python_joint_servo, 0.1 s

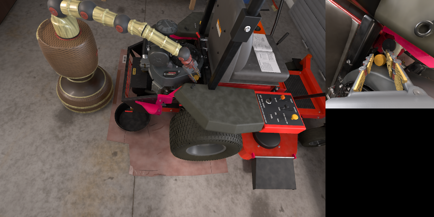R joints 20 79 4 23 19 46 -155, 989 -273 663, 53 5 -84, -68 -56 -47, 40. Torso joints 18. Camera 613 -1182 1727, 10 51 -86, 99 -1 11
arm.servo_j([0.342, 1.381, 0.072, 0.395, 0.328, 0.795, -2.701])
arm.gripper.move(0.040)
torso.move(0.018)

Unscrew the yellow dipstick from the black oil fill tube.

arm.servo_j([0.335, 1.416, 0.052, 0.344, 0.296, 0.834, -2.945])
arm.gripper.move(0.051)
